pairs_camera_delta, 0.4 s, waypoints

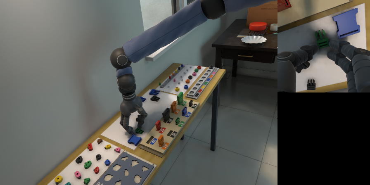R -16 170 1006, 14 83 53, -83 40 -40, 22, tips 0 -24 177, 15 22 178, -15 19 178. Base. Camera 691, -16 -84 -53

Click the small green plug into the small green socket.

position x=+1 y=+0 z=+0 rotation rx=+0.0 ry=-0.2 rz=+0.0 grip=-17 thumb thumb_x=+0 thumb_y=+5 thumb_z=-1 index index_x=+0 index_y=-4 index_z=-1 middle middle_x=+0 middle_y=-1 middle_z=-1 | base forward=+0 left=+0 turn_left=+0.0
